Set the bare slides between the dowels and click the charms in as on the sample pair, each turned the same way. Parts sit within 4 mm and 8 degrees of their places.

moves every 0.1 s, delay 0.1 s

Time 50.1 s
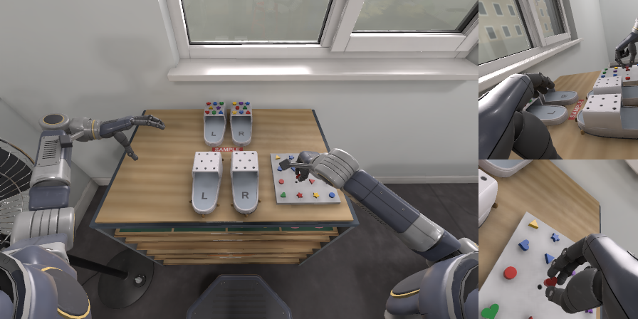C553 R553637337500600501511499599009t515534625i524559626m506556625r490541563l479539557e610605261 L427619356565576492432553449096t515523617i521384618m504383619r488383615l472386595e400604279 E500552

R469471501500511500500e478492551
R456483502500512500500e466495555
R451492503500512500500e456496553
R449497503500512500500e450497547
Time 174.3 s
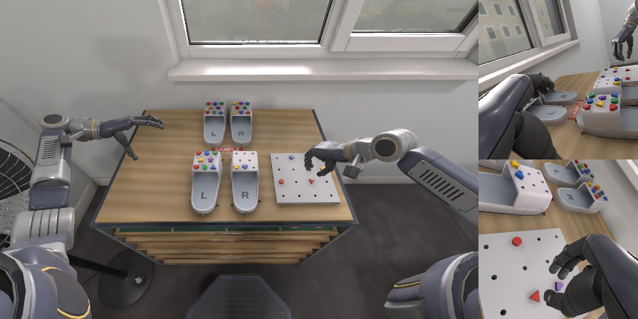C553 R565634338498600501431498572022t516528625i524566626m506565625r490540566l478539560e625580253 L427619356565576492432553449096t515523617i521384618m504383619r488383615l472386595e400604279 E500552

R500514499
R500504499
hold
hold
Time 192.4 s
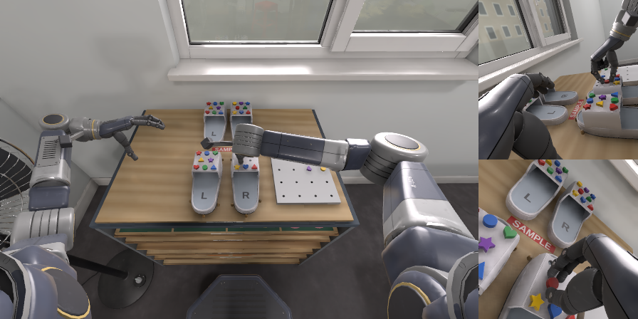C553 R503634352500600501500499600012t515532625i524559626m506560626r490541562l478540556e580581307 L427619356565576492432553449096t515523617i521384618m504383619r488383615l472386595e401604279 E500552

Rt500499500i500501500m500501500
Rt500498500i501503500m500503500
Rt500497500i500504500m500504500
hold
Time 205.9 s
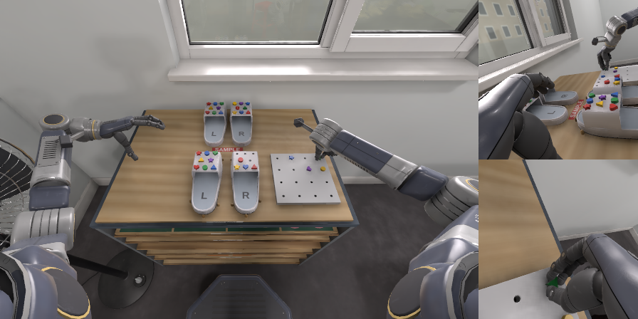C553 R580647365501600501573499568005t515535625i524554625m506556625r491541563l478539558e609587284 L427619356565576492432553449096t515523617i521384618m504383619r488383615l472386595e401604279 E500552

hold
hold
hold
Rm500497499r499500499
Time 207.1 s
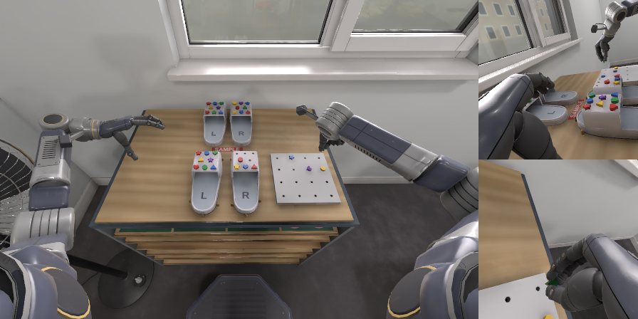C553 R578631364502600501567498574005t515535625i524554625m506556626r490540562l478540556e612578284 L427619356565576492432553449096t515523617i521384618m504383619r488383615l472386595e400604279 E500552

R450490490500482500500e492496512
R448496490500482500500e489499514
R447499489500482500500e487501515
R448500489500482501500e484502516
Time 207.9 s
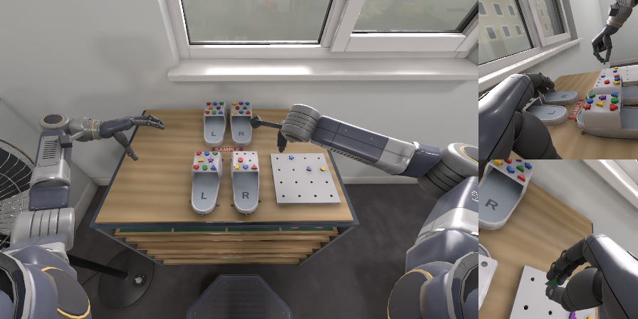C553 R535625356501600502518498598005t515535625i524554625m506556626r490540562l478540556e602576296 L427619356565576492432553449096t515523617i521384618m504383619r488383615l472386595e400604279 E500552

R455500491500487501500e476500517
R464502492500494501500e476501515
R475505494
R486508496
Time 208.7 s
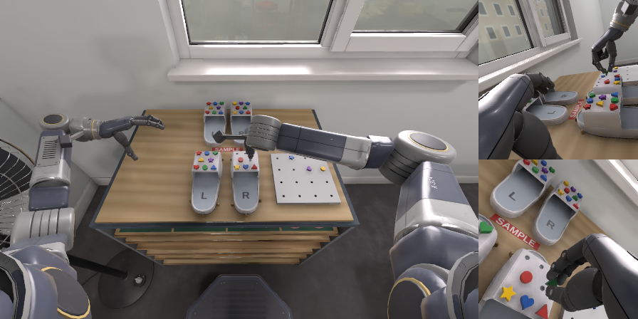C553 R511627352501600502500498600005t515535625i524554625m506556626r490540562l478540556e588577305 L427619356565576492432553449096t515523617i521384618m504383619r488383615l472386595e401604279 E500552

R501505498498501500500
R501511497497503500500
R501511497
R501508498
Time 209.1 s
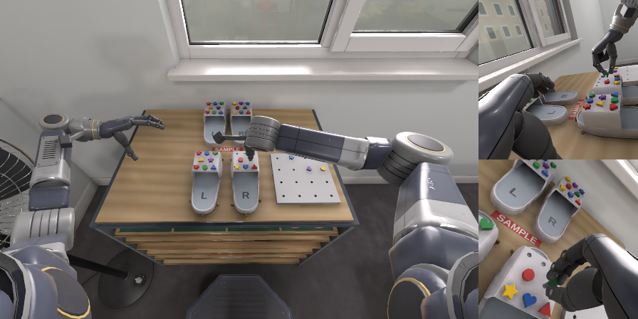C553 R511630351501600499502501600005t515535625i524554625m506556626r490540562l478540556e587579305 L427619356565576492432553449096t515523617i521384618m504383619r488383615l472386595e401604279 E500552

R501506499
R501506499
hold
hold
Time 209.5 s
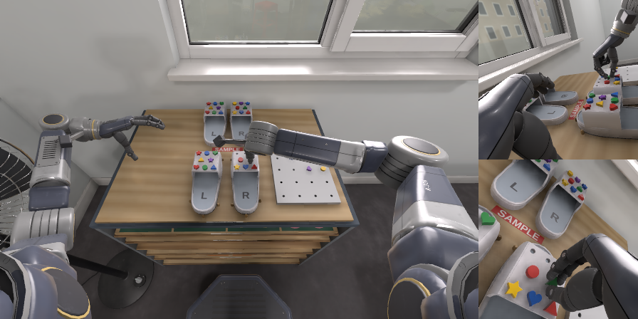C553 R511633351501600499502501600005t515535625i524554625m506556626r490540562l478540556e587581304 L427619356565576492432553449096t515523617i521384618m504383619r488383615l472386595e401604279 E500552

R501499499500500500500
hold
Rt500504499m500498499
Rt500501500i500499500m500499500
Rt500499500i500501500m500501500
Rt500498500i500502500m500502500
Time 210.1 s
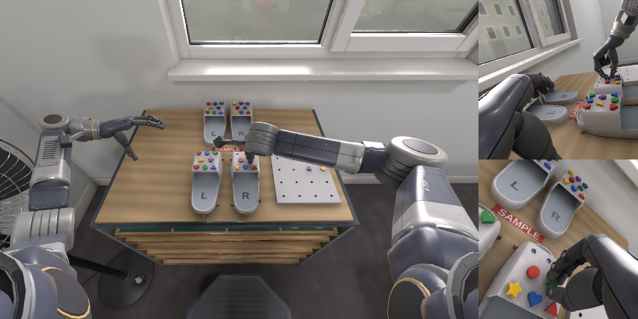C553 R511634351501600499502501600005t515535625i524554626m506556626r490540562l478540556e587581304 L427619356565576492432553449096t515523617i521384618m504383619r488383615l472386595e401604279 E500552

Rt500497500i500504500m500504500
Rt500495500i500505500m500505500
Ri500508500m500508500r500500502l500500501
Rt500498499m500505499l501499502
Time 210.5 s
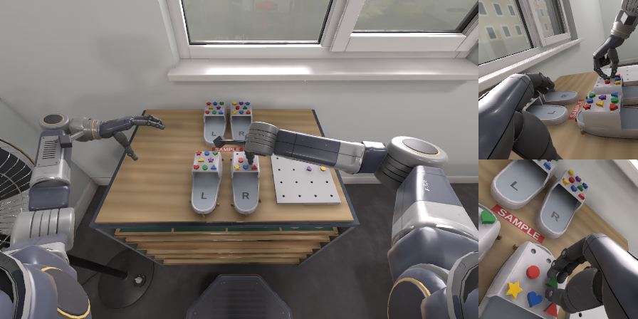C553 R511634351501600499502501600012t515532625i524558626m506560626r490540562l478540556e587581304 L427619356565576492432553449096t515523617i521384618m504383619r488383615l472386595e401604279 E500552

Ri500503500m500502499l501499503
Rr500500502
Rm500499500
hold
Rr500500501
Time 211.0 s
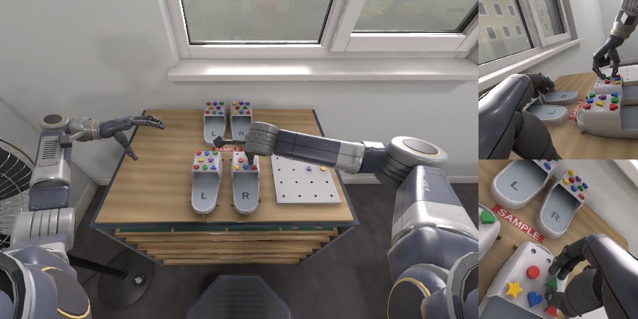C553 R511634351501600499502501600018t515530624i524563625m506564625r490540566l479539559e587581304 L427619356565576492432553449096t515523617i521384618m504383619r488383615l472386595e401604279 E500552

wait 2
R501493499
R501487501e499491503
R500491510502499501500
R500499517503497501500
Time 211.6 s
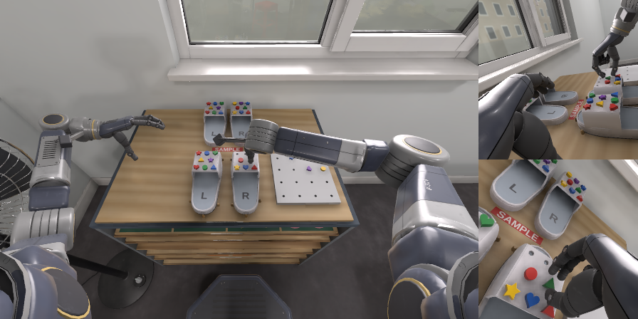C553 R511631351501600499502501600018t515530624i524563625m506563625r490540566l479539559e587579305 L427619356565576492432553449096t515523617i521384618m504383619r488383615l472386595e401604279 E500552

R501507513
R501512504
R500514499
R501516498
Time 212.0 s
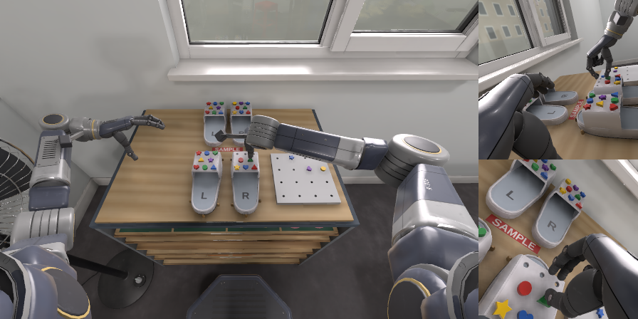C553 R511632357500600501500499600018t515530624i524563625m506563625r490540566l479539559e587580305 L427619356565576492432553449096t515523617i521384618m504383619r488383615l472386595e401604279 E500552

R502516499
R503516500t502498502
hold
hold
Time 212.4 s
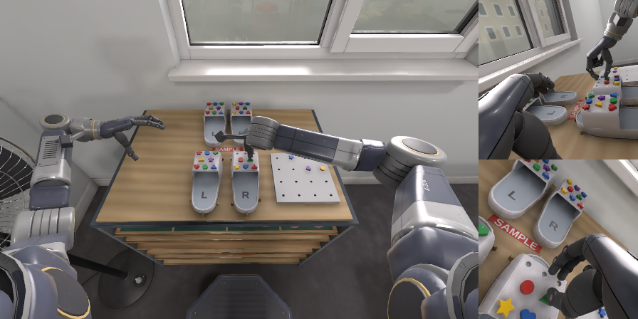C553 R510633358499600501499499600017t513532623i524563625m506563625r490540566l479539559e587581306 L427619357565576492432553449096t515523617i521384618m504383619r488383615l472386595e401604281 E500552

R503507499t503495502i500502500m500502500e501499500
R505498499t503494502e503495500
R513486498501502500500e510492497
R524477496501504500500t501495501e518489493
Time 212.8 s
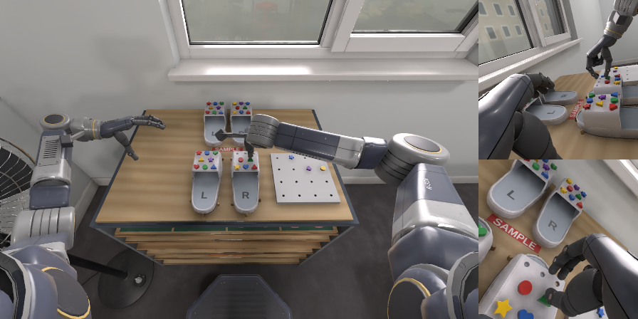C553 R511632357500600500500500600020t516530625i524564625m506565625r490540566l479539559e587579305 L427619357565576492432553449096t515523617i521384618m504383619r488383615l472386595e401604280 E500552

R537479493501506500500t499500500e526492486
R547491493501507500500t499502499e532497479
R552500494500507500500e533501474
R552503495500507500500e532502471
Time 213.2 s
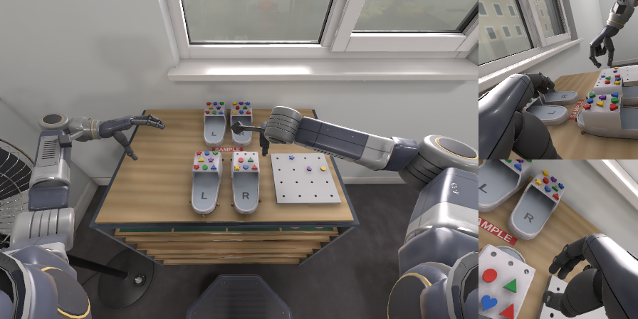C553 R526625355500600502508498600024t516527625i524565625m506565625r490540566l479539559e598576299 L427618356565576492432553449096t515523617i521384618m504383619r488383615l472386595e401604279 E500552

R551503495500508500500e530502470
R551504494500508500500e527501469
R550505494500507500500e524502468
R548509494500507500500e520503469
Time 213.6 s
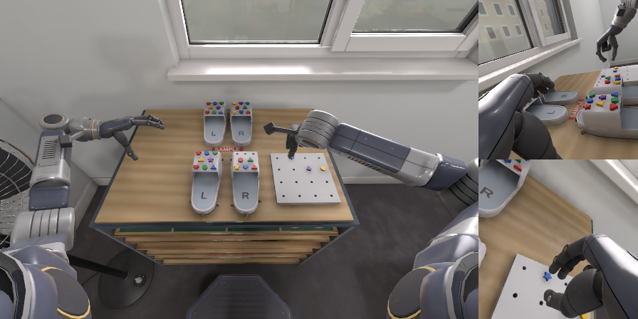C553 R548626353500600502519498598022t516528625i524565625m506565625r490540566l479539559e611577285 L427619356565576492432553449096t515523617i521384618m504383619r488383615l472386595e400604279 E500552

R540519495500507500500
R529528497500507500500
R516529498
R506524499500502499500
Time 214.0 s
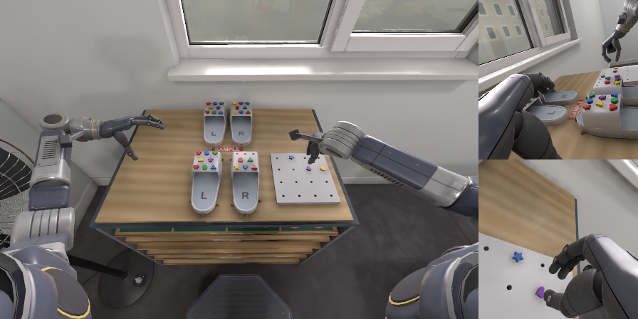C553 R565634351499600502529499596022t516528625i524565625m506565625r490540566l479539559e618581273 L427619356565576492432553449096t515523617i521384618m504383619r488383615l472386595e400604279 E500552

R500513499
hold
hold
hold
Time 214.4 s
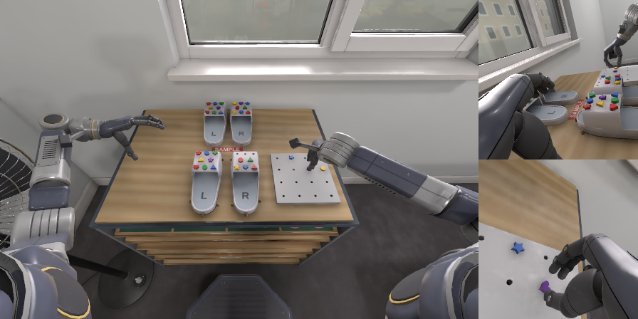C553 R566641351500600501531499595022t516528625i524565625m506565625r490540566l479539559e617585272 L427619356565576492432553449096t515523617i521384618m504383619r488383615l472386595e400604279 E500552

R498478499500499500500t500504499i500498499m500498499e502486505
R492459500500497500500t500511497i499494498m500495498r500500498l500500498e503476510
R477460499500495500500t500505498i500497499m500498499r500500499l500500499e497478518
R463472499500494500500t501511497i499495499m500495498r500500498l500500498e488488526
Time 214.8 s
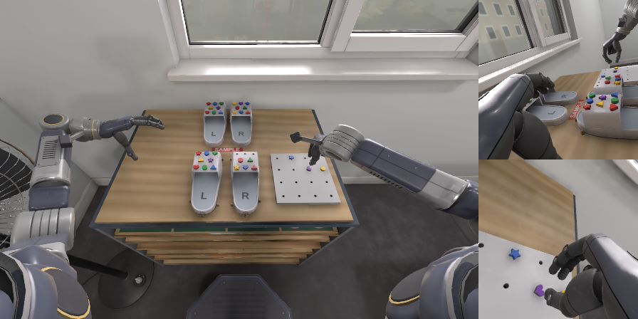C553 R565632351500600502529498596016t516532624i524563625m506564625r490540566l479539559e618579273 L427619356565576492432553449096t515523617i521384618m504383619r488383615l472386595e400604279 E500552

R454485500500493500500t502516494i499492498m500492497r500500497l501500497e481495531
R450495500500492500500t502517494e478498532
R449499500500492500500t499489504i501505502m500504503r500500502l500500502e474501532
R449500499500492500500r500500502e471502531
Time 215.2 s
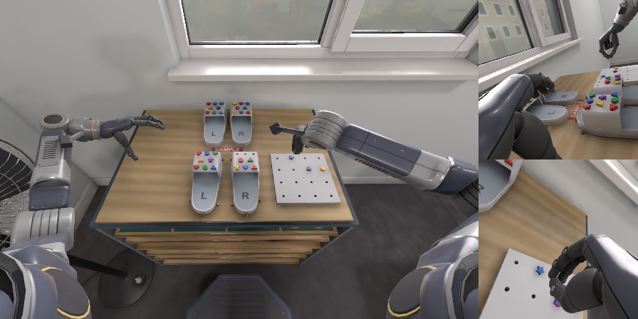C553 R546625351500600502519498598000t517547619i523556623m506556622r490540562l479539556e611576286 L427619356565576492432553449096t515523617i521384618m504383619r488383615l472386595e401604279 E500552

R449500499500493500500m500507503r500500502e469500530
R451500499500493501500r500500502e467501527
R455500499500493501500e469502522
R462502499500494500500r500500501e472502518
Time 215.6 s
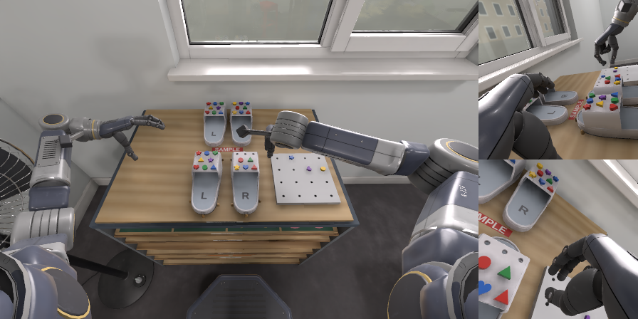C553 R524625352500600501508499600017t515531625i524563625m506563625r490540565l478539559e598576299 L427619356565576492432553449096t515523617i521384618m504383619r488383615l472386595e401604279 E500552

R474506499501495500500e480503511
R484509499
R493506499500498501500
hold
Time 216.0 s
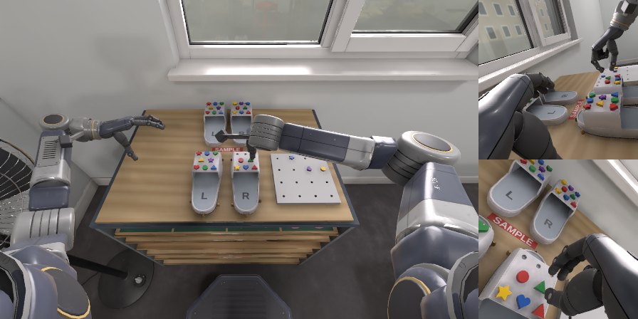C553 R512628352500600502501498600018t515531625i524563625m506563625r490540566l478539559e589577304 L427619356565576492432553449096t515523617i521384618m504383619r488383615l472386595e401604279 E500552

hold
hold
R501506499
R502512499
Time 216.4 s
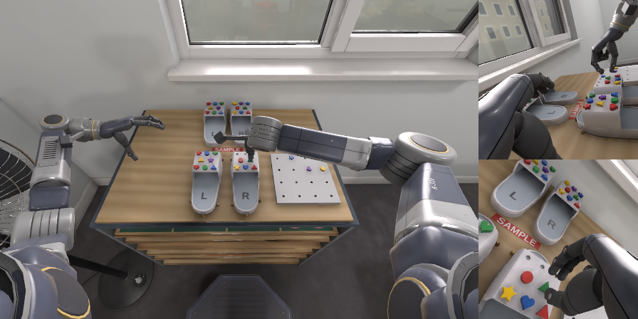C553 R511628352500600501500499600018t515531625i524563625m506563625r490540566l478539559e588578304 L427619356565576492432553449096t515523617i521384618m504383619r488383615l472386595e401604279 E500552

R502512498
R502509498
R501507499501501500500
R501506499
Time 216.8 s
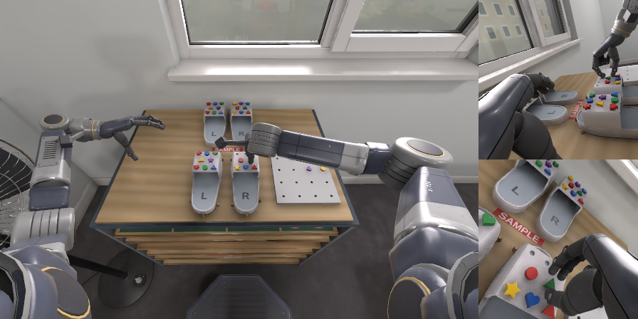C553 R511633351500600501499499600018t515531625i524563625m506563625r490540566l478539559e589581303 L427619356565576492432553449096t515523617i521384618m504383619r488383615l472386595e401604279 E500552

hold
hold
hold
Rt500505500i500495500m500496500
Rt500506500m500495500
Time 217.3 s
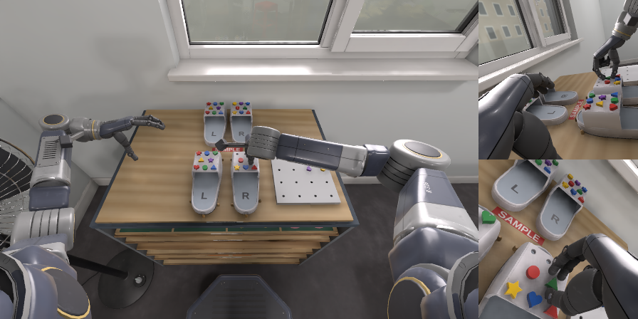C553 R511634352500600502500498600017t515531625i524563625m506563625r490540566l478539559e588582303 L427619356565576492432553449096t515523617i521384618m504383619r488383615l472386595e401604279 E500552

Ri500494500m500495500
Rt500507499i500494500m500495500
Rt500507499i500494500m500495500
Rt500504500i500494500m500495500
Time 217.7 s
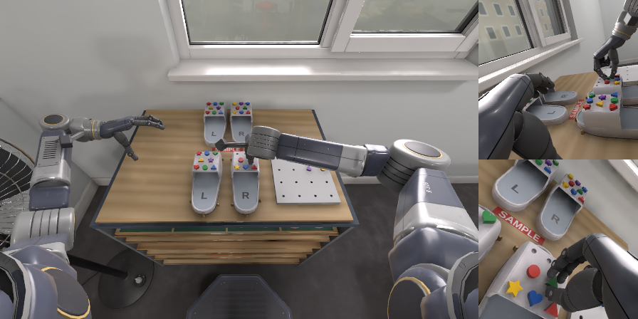C553 R511634351500600502500498600008t515534625i524557626m506558625r490540566l478539559e588582304 L427619356565576492432553449096t515523617i521384618m504383619r488383615l472386595e401604279 E500552

Rt500505498i499498499m500499499
Rr500501498l501500499
Rt500506498r500500497l501500498
R501497499m500499499
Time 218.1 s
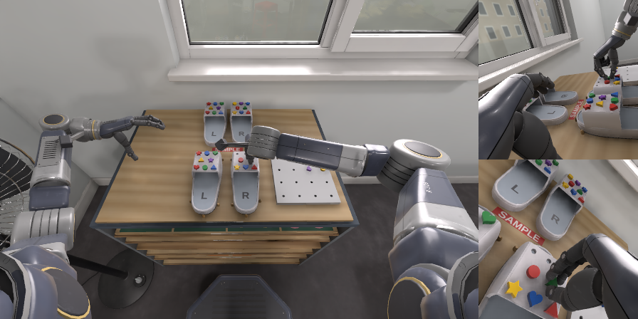C553 R511634352500600502500498600006t515535625i524554626m506556625r490540566l478539559e588582303 L427619356565576492432553449096t515523617i521384618m504383619r488383615l472386595e401604279 E500552

R501492499r500500498l500500498e499492503
R501488499
R501487499
R501488499
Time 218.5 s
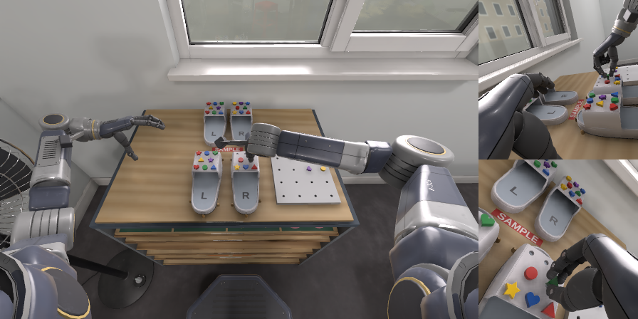C553 R511631351500600502500498600005t515536625i524556626m506557625r490540563l479539557e589579304 L427619356565576492432553449096t515523617i521384618m504383619r488383615l472386595e401604279 E500552

R501490499
R501494499
hold
hold
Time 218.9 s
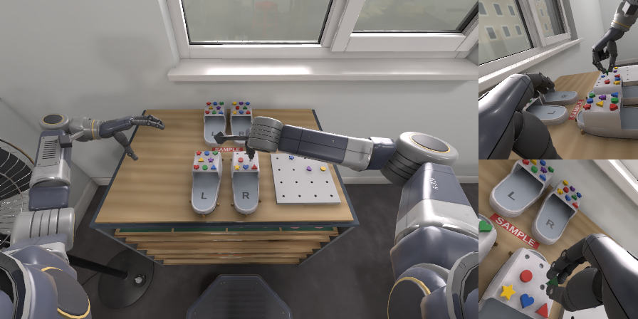C553 R511628351500600502500498600005t515536625i524556626m506557625r490540563l479539557e589578304 L427619356565576492432553449096t515523617i521384618m504383619r488383615l472386595e401604279 E500552

hold
R500505498500498500500
R499511497500496500500
R499511498
R500508499
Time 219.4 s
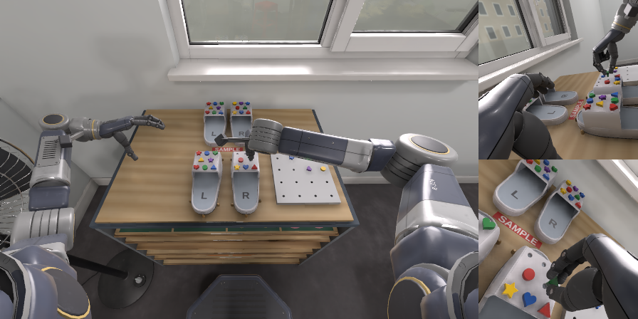C553 R511630351500600502497498600005t515536625i524556626m506557625r490540563l479539557e589579304 L427619356565576492432553449096t515523617i521384618m504383619r488383615l472386595e401604279 E500552

R500507499
R501506499
R501503499
R501501499
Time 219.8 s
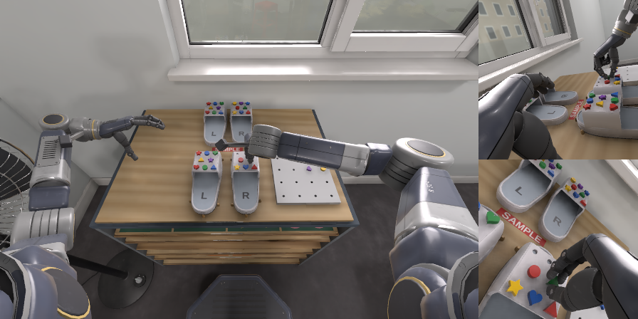C553 R511633351500600502497498600005t515536625i524556626m506557625r490540563l479539557e589581303 L427619356565576492432553449096t515523617i521384618m504383619r488383615l472386595e401604279 E500552

hold
hold
Rt501503499
Rt500501500i500499500m500499500
